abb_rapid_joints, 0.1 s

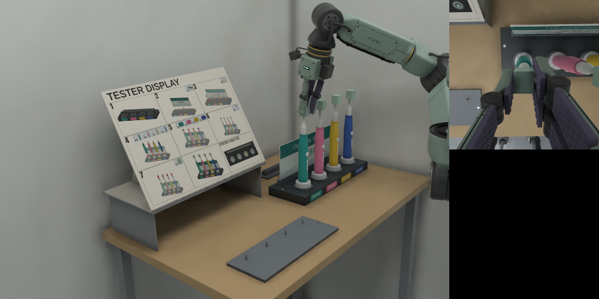R joints 68 114 -55 105 -68 105 49, 656 -54 1122, 26 -1 -97, -2 -100 1, 18. Torso joints 614. Base. Camera -83 1053 1442, 66 -69 -31, -73 -68 -4
MoveAbsJ [68.1,113.6,-54.9,105.2,-67.7,104.6,49.0], vmax, fine, tool0;
g_MoveTo 17.7;
Set_torso [613.9];
Set_base [0.0,0.0,0.0];

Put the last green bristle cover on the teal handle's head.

g_MoveTo 35.9;
